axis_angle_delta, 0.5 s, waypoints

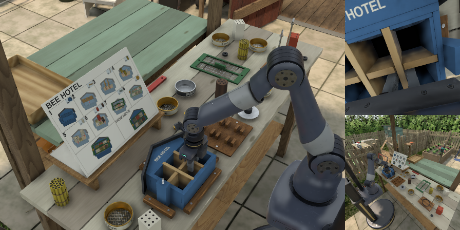R 456 159 67, -1 -1 -100, -4 -100 1, 20. Base. Camera 36 963 1139, 39 -62 -67, -85 -53 0

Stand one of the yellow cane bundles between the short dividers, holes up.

position: 0.1 -0.7 6.6; rotation: -0.19 -0.98 0.07 0.2; gripper: 2.4
